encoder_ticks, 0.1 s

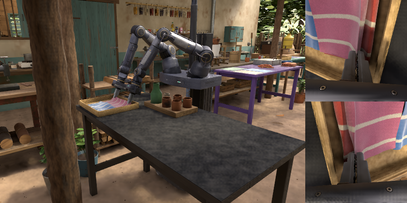R joints -8 61 -29 99 -54 -9 -39, 558 -257 39, 44 -1 -90, 90 -1 44, 2. L joints -39 77 -20 82 -46 15 -15, 562 -51 40, 44 -1 -90, -90 1 -44, 2. Torso joints 589. Base. Camera 1391 1254 480, -60 -75 -27, -78 63 -1
1957,2740,1719,3176,1435,1950,1603,2,1599,2928,1820,2980,1526,2219,1878,2,589,0,0,2048

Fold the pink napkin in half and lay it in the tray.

1956,2740,1719,3176,1435,1951,1603,14,1600,2927,1821,2980,1526,2219,1878,14,589,0,0,2048
